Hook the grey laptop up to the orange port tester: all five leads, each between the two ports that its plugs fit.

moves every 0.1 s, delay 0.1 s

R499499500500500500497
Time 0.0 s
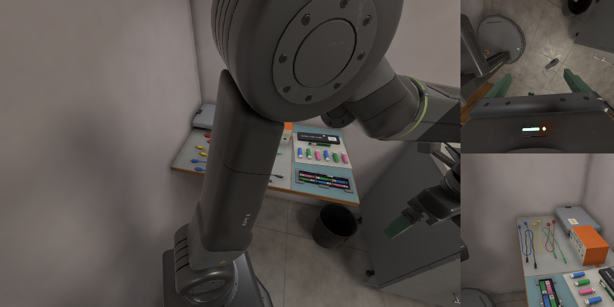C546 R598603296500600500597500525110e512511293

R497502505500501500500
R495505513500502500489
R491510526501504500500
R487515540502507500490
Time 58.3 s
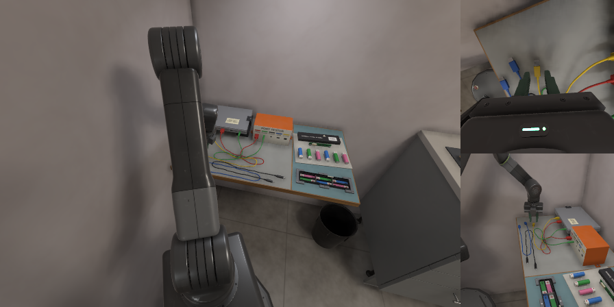C546 R471672422482598509546500589030e475539361

R500515499
R500511499
R500506499
hold
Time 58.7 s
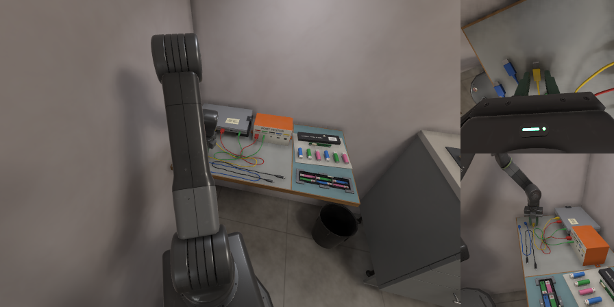C546 R471678422482598509548500588030e474543365

R500500499
R500500499500500500470
hold
hold
hold
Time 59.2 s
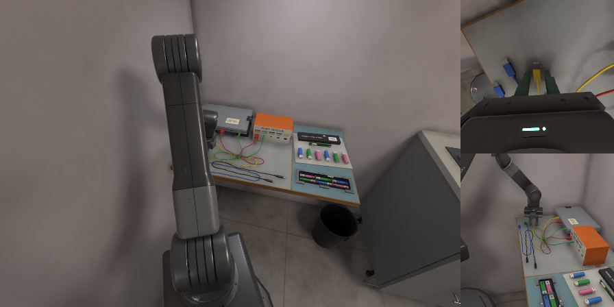C546 R470678422482598509547500588030e474543365

hold
hold
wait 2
R500493499
R501485499
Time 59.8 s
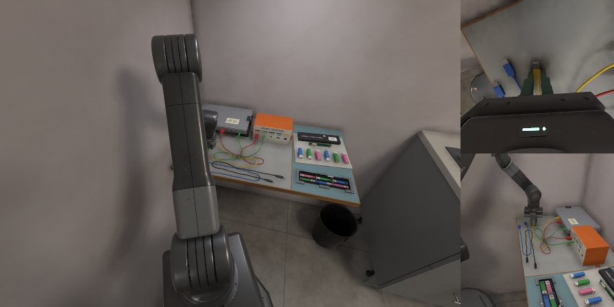C546 R470678422482598509548500588014e474543365

R504476499500501500500
R509468499500504500500
R520463499500509500500
R533463499500515500500
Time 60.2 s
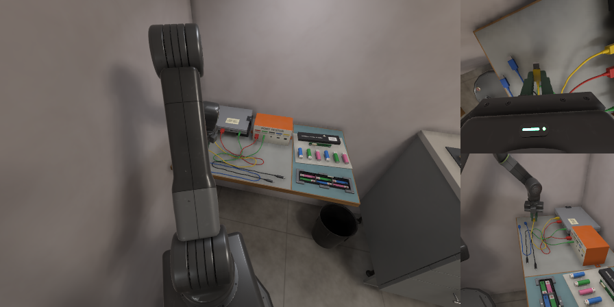C546 R474666422482598511551500586014e476537359

R544464500500519500500
R550465500501521500500
R553470499501523500500
R555477499500523500500
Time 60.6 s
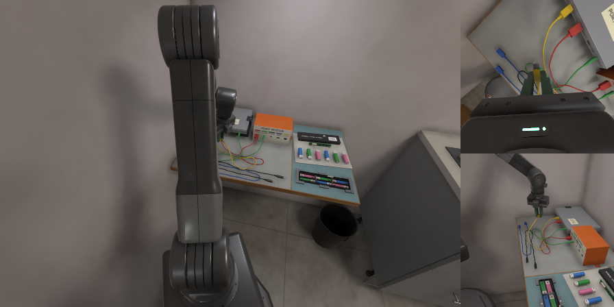C546 R493651422485598516575500567014e485528350

R558487500500522500500
R561495500501523500500
R562500499501523500500
R562502498500523499500
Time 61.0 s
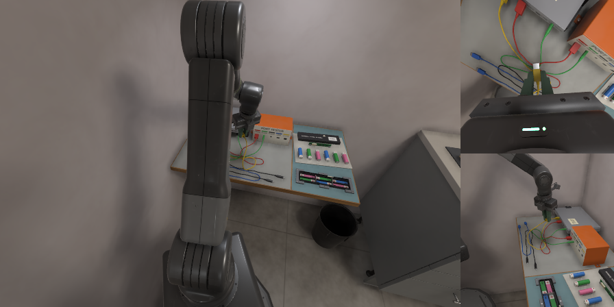C546 R520646422491597521593501536014e496526346

R561507499500523499500
R559513499501522499500
R557520499501522499500
R554525499501522500500
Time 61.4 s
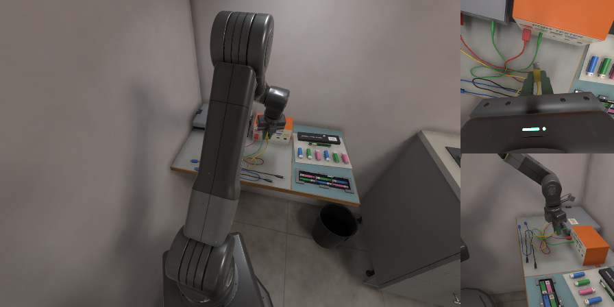C546 R547651422499597523600500502014e508531349

R547526502501519500500
R538525506501514499500
R525523510500508499500
R514520513500503499500
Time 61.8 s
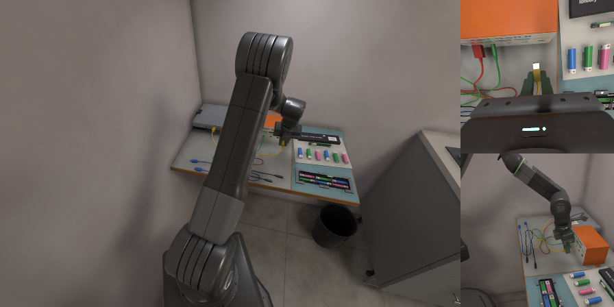C546 R566663423505597523597500477014e519541357

R507513513
R504506510
R502502507
R501500504
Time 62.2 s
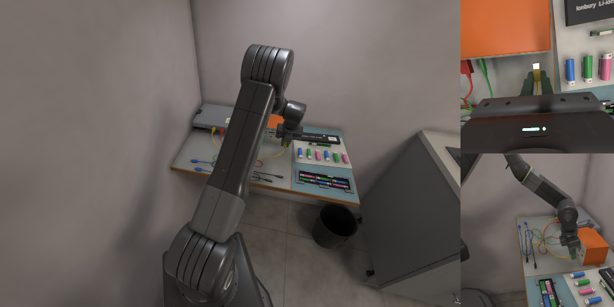C546 R570668429506597523597500475014e523548362

R499499502
R499499500
hold
hold
hold
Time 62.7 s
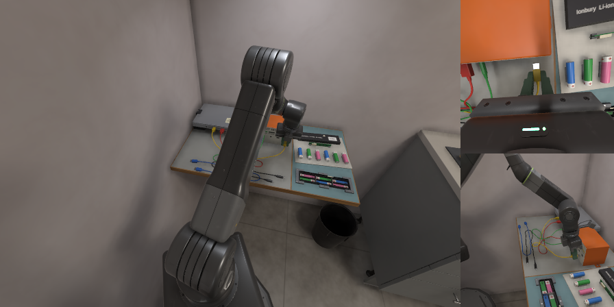C546 R570668430506597523597500475014e523549363

hold
hold
R499498499
hold
hold
R499499499
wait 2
R499499500
R500499501
R500499503
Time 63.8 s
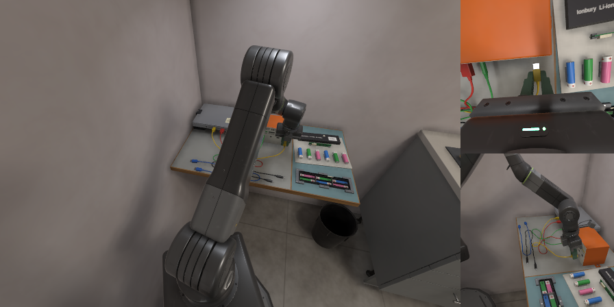C546 R570668430506597523597500475014e523549363

R501499505
R501499507
R502498508
R502498510
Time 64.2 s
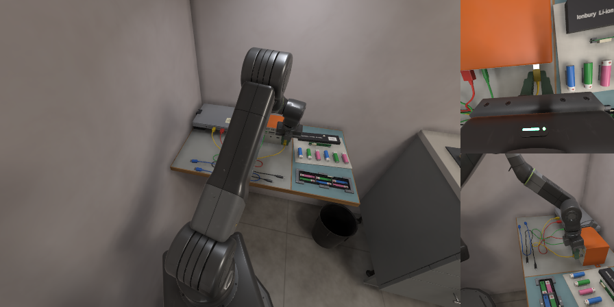C546 R571668433506597522597500475014e523551365

R502498512
R502498511
R503498512
hold
